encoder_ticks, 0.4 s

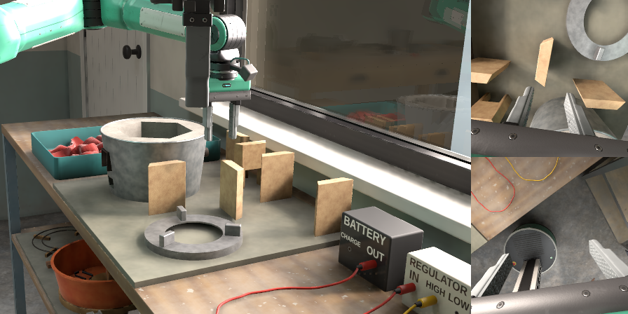R joints -22 136 38 107 -48 84 -141, 497 -294 399, 0 0 -100, 0 -100 0, 110. L joints 110 62 -111 105 98 -84 -28, 558 370 180, 0 1 -100, -94 -35 0, 44. Torso joints 623. Base. Camera 488 -933 507, 8 96 -28, 100 -7 3
1796,3601,2481,3266,1506,3003,446,110,3299,2755,780,3246,3158,1087,1727,44,623,0,0,2048

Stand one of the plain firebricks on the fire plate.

1797,3599,2481,3267,1506,3004,447,110,3248,2702,780,3211,3140,1134,1746,44,623,0,0,2048
